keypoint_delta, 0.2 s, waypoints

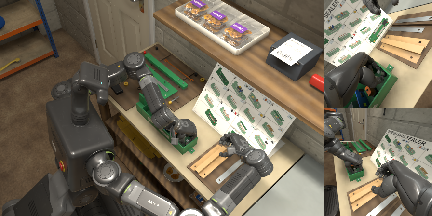R 237 1049 655, -46 86 23, 17 -17 97, 35, tips 15 22 124, 21 72 125, 4 72 125, -12 73 122, -28 74 109. L 109 1155 759, 2 100 3, -96 3 -27, 11, tips 15 -27 125, 16 -61 124, 7 -44 67, -10 -42 58, -22 -40 54. Base. Camera 2000, 0 77 63, 100 0 0

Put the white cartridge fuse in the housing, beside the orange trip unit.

R501501500498500495500498504t500500500i500500500m500500500r500500500 L502499499495501499504501501t500498500i499492500m500501506r500501508l500500502 B500500500
